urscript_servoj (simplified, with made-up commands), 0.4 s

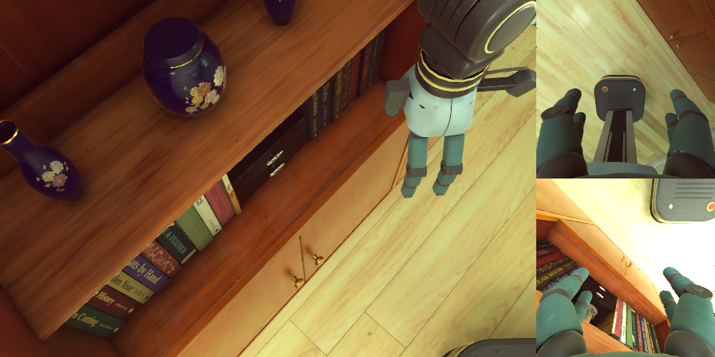R joints 22 105 -7 123 108 -96 -61, 349 -381 809, 1 -3 -100, -2 100 -3, 98, tips 19 -56 132, 19 57 132, -19 57 132, -19 -57 132. L joints 106 10 -82 101 -72 98 3, 344 -48 826, 0 0 -100, 0 -100 0, 112, tips 19 66 131, 19 -66 131, -19 -66 131, -19 66 131. Torso joints 431. Camera 486 -103 1278, 9 -46 -88, -99 1 -10
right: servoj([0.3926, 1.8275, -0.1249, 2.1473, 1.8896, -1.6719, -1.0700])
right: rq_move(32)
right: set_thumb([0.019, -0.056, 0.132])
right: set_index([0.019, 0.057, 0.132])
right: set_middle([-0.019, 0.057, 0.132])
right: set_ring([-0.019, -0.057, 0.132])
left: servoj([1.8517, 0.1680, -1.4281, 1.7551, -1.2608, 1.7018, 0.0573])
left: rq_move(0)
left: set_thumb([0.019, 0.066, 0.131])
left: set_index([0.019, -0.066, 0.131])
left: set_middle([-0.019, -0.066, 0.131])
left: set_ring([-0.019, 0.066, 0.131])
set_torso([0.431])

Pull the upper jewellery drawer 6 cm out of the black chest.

right: servoj([0.2577, 1.7785, -0.2709, 2.2784, 1.4313, -1.4596, -1.0766])
right: rq_move(101)
right: set_thumb([0.019, -0.040, 0.131])
right: set_index([0.019, 0.041, 0.132])
right: set_middle([-0.019, 0.041, 0.132])
right: set_ring([-0.019, -0.041, 0.132])
left: servoj([1.8525, 0.1681, -1.4272, 1.7529, -1.2600, 1.7033, 0.0558])
